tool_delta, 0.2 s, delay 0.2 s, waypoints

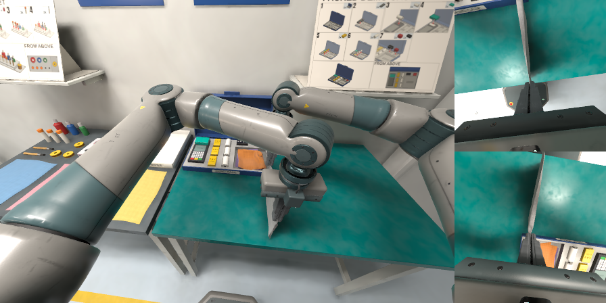R 168 424 438, 0 100 -1, -99 0 10, 2. L 142 424 216, -1 100 0, 99 1 -11, 2. Base. Head 6 40. Camera 553, 0 65 76, 100 0 0

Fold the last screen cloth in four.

R500474525500499501498 L500527525500500500498 B500501500 E500499
